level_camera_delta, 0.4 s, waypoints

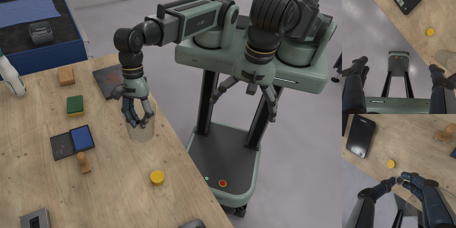R -88 595 519, 7 93 -35, -80 27 53, 10, tips 0 -14 145, 12 12 146, -12 14 147. L 186 460 458, 0 100 0, -94 0 34, 126, tips 0 75 145, 12 -74 147, -12 -74 147. Camera 1684, 1 73 68, 100 -1 0

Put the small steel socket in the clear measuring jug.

R497488593515510480490t500506497i500497499m500493498 L500500500
